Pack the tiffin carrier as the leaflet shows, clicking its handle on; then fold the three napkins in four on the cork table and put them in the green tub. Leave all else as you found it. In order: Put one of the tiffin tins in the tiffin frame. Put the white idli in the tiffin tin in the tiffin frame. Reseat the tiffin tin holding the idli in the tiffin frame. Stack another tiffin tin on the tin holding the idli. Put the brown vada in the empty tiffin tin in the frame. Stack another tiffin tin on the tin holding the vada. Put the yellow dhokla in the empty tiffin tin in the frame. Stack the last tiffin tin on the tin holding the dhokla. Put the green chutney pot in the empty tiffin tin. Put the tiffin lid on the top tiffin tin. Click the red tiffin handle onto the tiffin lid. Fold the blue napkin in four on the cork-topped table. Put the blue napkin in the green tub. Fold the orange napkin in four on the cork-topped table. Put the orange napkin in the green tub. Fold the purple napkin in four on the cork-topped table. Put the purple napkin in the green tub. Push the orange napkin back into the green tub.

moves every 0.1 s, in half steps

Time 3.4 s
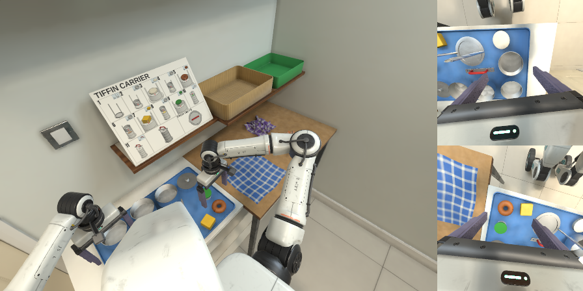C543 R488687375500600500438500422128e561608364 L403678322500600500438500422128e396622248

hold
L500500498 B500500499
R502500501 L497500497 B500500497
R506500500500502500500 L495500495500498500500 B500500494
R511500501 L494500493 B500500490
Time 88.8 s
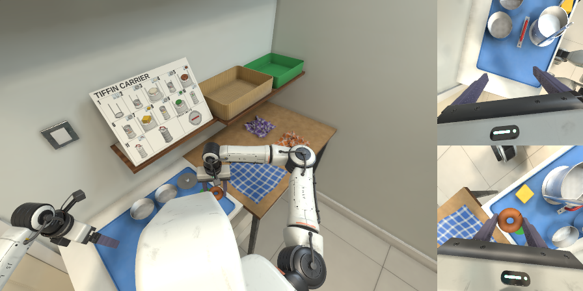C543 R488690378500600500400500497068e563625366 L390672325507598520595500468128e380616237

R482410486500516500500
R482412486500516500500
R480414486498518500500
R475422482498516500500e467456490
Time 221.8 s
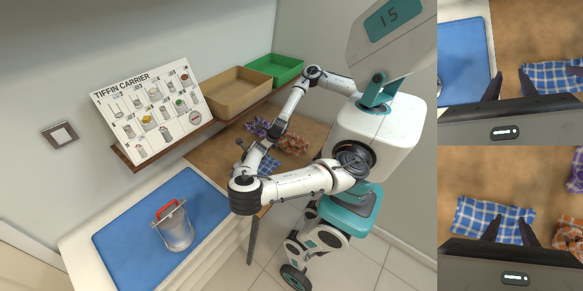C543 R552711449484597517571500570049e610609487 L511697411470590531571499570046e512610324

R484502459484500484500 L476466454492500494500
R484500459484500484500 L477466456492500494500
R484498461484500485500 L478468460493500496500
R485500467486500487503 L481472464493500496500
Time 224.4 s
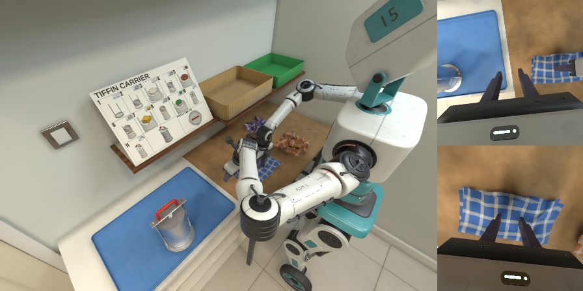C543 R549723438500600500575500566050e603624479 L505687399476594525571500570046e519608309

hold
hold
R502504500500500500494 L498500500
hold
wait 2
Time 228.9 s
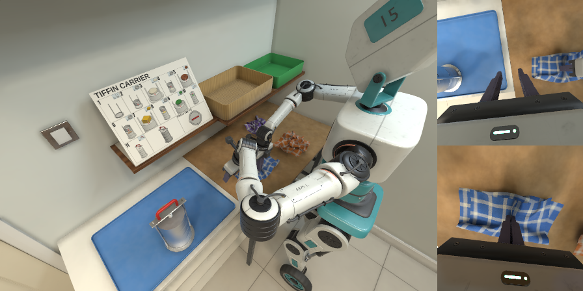C543 R549723438500600500575500566002e603624478 L505687399476594524571500570046e519608309

hold
R502504501500500500514
Re500494500
R500504500
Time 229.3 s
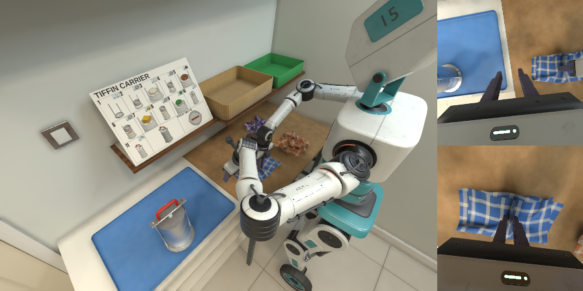C543 R549723438500600500575500566016e603623479 L505687399476594525571500570046e519608309

hold
R500504500500500500512
hold
R502504501
hold
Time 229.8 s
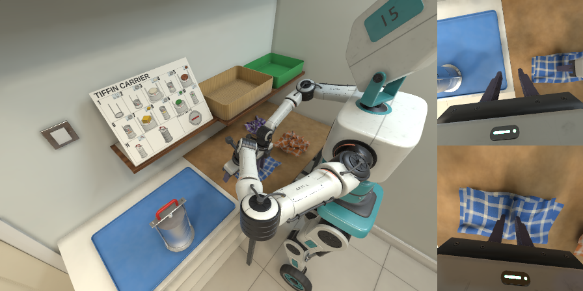C543 R549723438500600500575500566028e603623478 L505687399476594524571500570046e519608309

R502504501500500500512
hold
hold
hold
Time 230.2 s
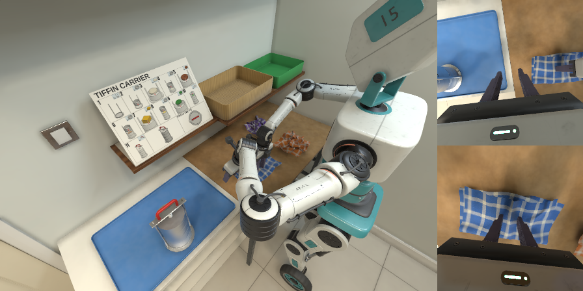C543 R549723438500600500575500566039e603623478 L505687399476594525571500570046e519608309

R500504502500500500511
hold
hold
hold
R502502501500500500506
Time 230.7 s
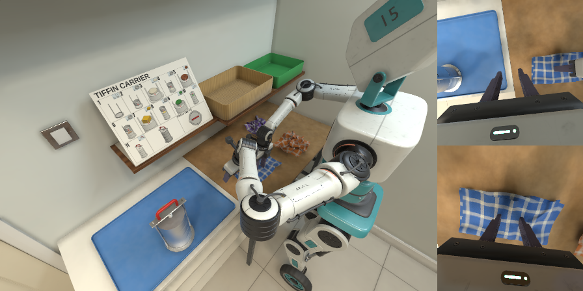C543 R549723438500600500575500566050e603623478 L505687399476594525571500570046e519608309

hold
hold
hold
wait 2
R500490502502500500497
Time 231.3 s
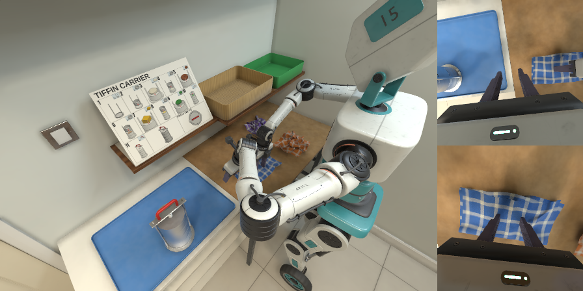C543 R549723438500600500575500566056e603623478 L504687399476594524571500570046e519608309

R501476504502498501494
R499456502505496505496
R499444502508494506497
R498440500506494507500
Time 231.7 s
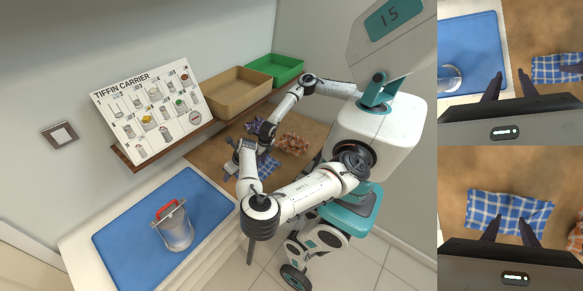C543 R549712438496600504573500569052e604616480 L504687399476594525571500570046e519608309

R499446502506496507500
R499460502505496503496
R498474500502498501500
R500488500
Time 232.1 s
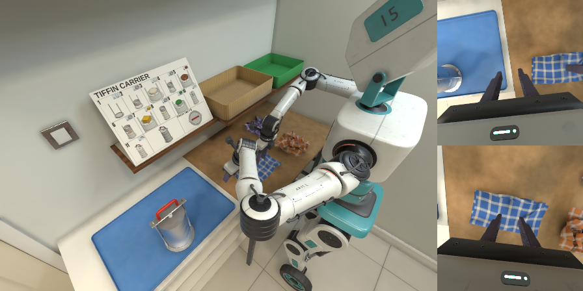C543 R548704439492599507571500570048e605610481 L504687399476594525571500570046e519608309

hold
hold
hold
B499500497
B498500488
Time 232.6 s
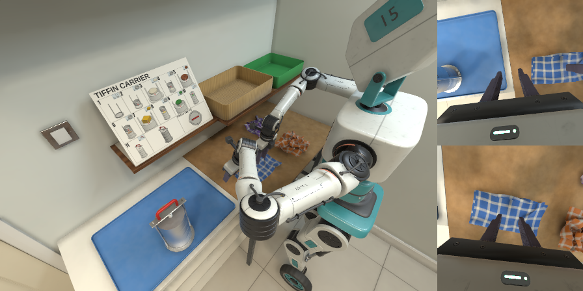C543 R549704439493599507572500570048e605610481 L505687399476594525572500570046e519608309

B495500476
L500500502 B492500464
B490500453
L502500501 B488501444
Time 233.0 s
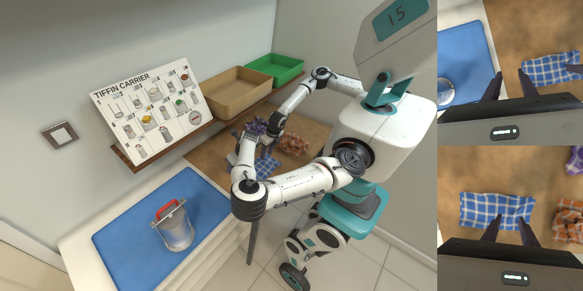C543 R559704447494599508580500560048e618610482 L511687413480594527580500560046e514608320

R500500502 B486501436
B485501430
B485501427
L500500502 B485501426
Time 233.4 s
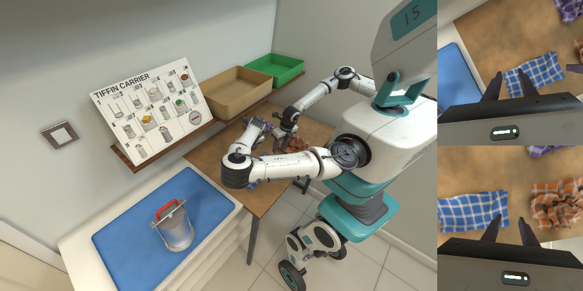C543 R580704457495599509591500541048e644610479 L525687435486594531591500541046e508607343

R500500500 B484501427
B485501430
L500498498 B486501435
B488501442
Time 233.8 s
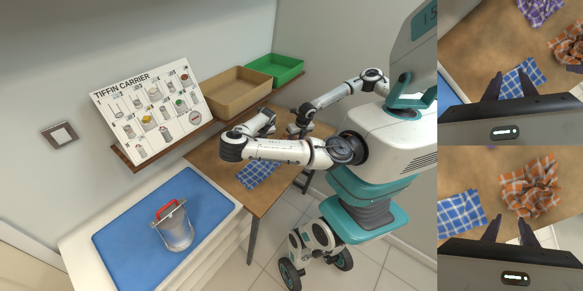C543 R602704463497599510598500521048e670610470 L543687453493594533598500521046e507607367

B490501451
B492500461
R498500499 B494500473
L500500498 B497500485
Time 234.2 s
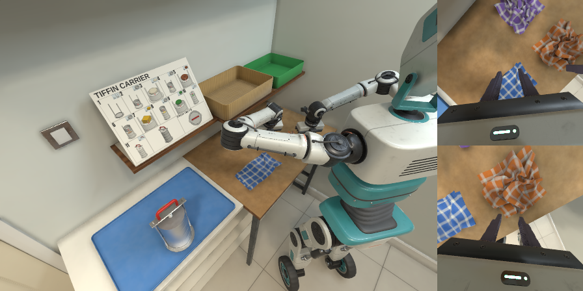C543 R613704464498599510599501511048e683610462 L554687460496594534599500511046e509607380

L497500497 B496500496
B485500501
B470500501
R500496494502498500500 B457500499
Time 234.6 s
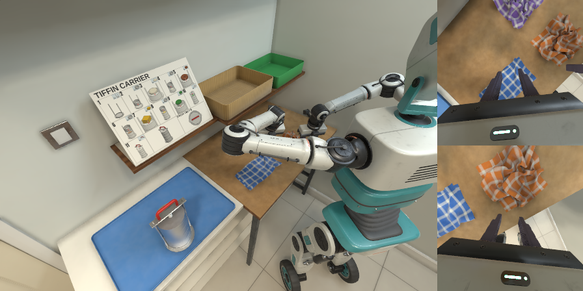C543 R614705455499600510599500510048e684610455 L555687451497594534599500510046e510608374

B451500499
R500500500 L500500500 B454500499
B465500500
B481500500
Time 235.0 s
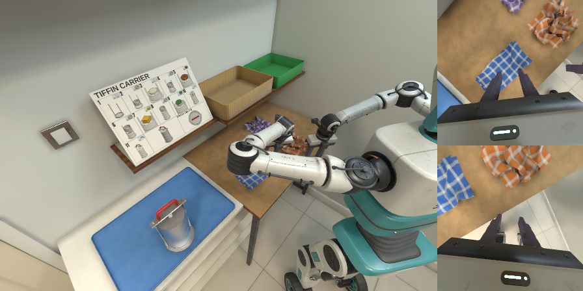C543 R617704436499599511599500511048e688609436 L558687433497594534599500510046e513608355

B495500503
B499500512
B496500525
B492500538
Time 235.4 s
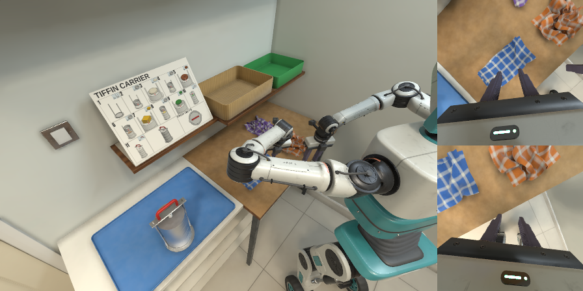C543 R612705433498599510599500516048e684609435 L554687426495594534599500516046e513608347

R499498496 L499498494 B489499549
R498500499 L498500499500498500500 B486499559
B484499566
L500500498 B483499571
